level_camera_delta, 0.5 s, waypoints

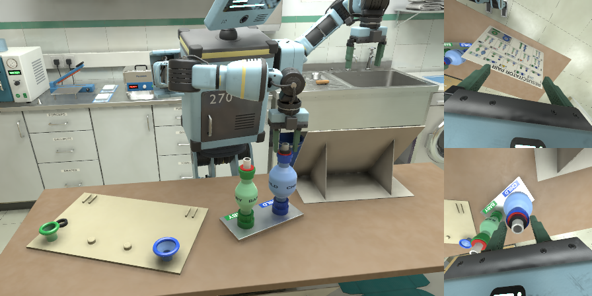R 192 446 922, -1 100 -1, 100 1 7, 50. L 489 239 1159, 0 100 0, 95 0 30, 110. Base. Camera 700, 0 43 90, 100 1 0

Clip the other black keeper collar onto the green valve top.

R485463498 L500501500500500500500 B500500500
